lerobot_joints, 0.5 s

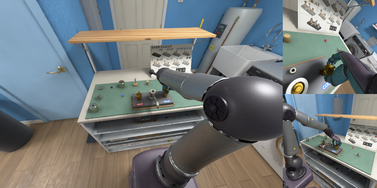R joints 43 7 42 111 -45 46 75, 490 -100 95, 0 1 -100, 63 -77 -1, 33, tips 15 23 124, 25 70 125, 6 72 126, -10 43 56, -22 42 51. Torso joints 553. Base. Head -7 46. Camera 21 143 580, 69 -9 -72, -13 -99 0
{"j1.pos": 42.8, "j2.pos": 6.7, "j3.pos": 41.6, "j4.pos": 111.0, "j5.pos": -44.8, "j6.pos": 46.3, "j7.pos": 75.3, "grip.pos": 34, "thumb_x.pos": 14.6, "thumb_y.pos": 23.3, "thumb_z.pos": 124.3, "index_x.pos": 24.5, "index_y.pos": 70.3, "index_z.pos": 125.3, "middle_x.pos": 6.0, "middle_y.pos": 71.5, "middle_z.pos": 125.5, "ring_x.pos": -10.0, "ring_y.pos": 43.5, "ring_z.pos": 55.7, "little_x.pos": -21.7, "little_y.pos": 41.7, "little_z.pos": 50.7, "t1.pos": 553.0, "forward.pos": 0.0, "left.pos": 0.0, "turn_left.pos": 0.0, "pan.pos": -7.5, "tilt.pos": 45.8}

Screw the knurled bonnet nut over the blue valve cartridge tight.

{"j1.pos": 22.8, "j2.pos": 26.7, "j3.pos": 32.1, "j4.pos": 87.2, "j5.pos": -42.5, "j6.pos": 94.8, "j7.pos": 132.5, "grip.pos": 19, "thumb_x.pos": 17.6, "thumb_y.pos": 48.3, "thumb_z.pos": 117.3, "index_x.pos": 22.5, "index_y.pos": 57.3, "index_z.pos": 122.2, "middle_x.pos": 5.7, "middle_y.pos": 58.4, "middle_z.pos": 121.5, "ring_x.pos": -10.2, "ring_y.pos": 43.7, "ring_z.pos": 55.5, "little_x.pos": -21.1, "little_y.pos": 40.9, "little_z.pos": 51.4, "t1.pos": 553.2, "forward.pos": 0.0, "left.pos": -0.1, "turn_left.pos": 0.0, "pan.pos": -7.4, "tilt.pos": 45.8}
